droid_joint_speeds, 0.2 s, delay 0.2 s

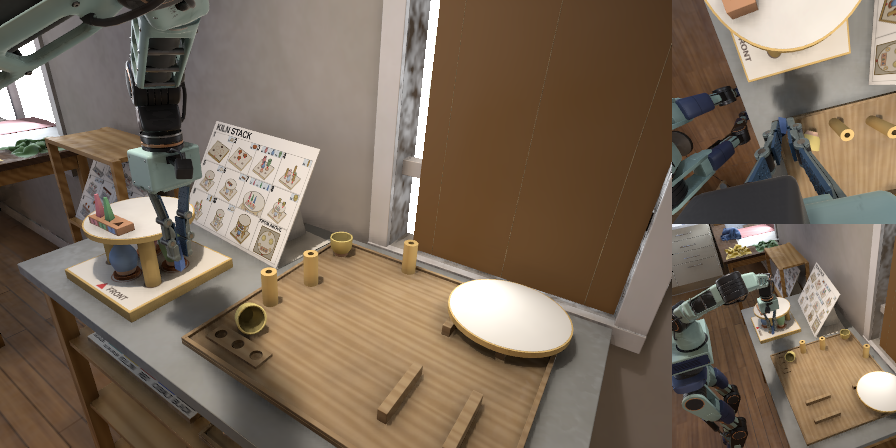R joints 46 59 74 121 -68 63 -25, 426 70 167, -1 -1 -100, 100 1 -1, 11. Torso joints 427. Base. Camera 52 -542 539, 73 52 -44, 59 -81 2

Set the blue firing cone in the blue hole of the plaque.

[-0.54, -0.06, 0.12, -0.27, 0.21, 0.20, 0.30, 1.00, -0.002, 0.000, 0.000, 0.00]
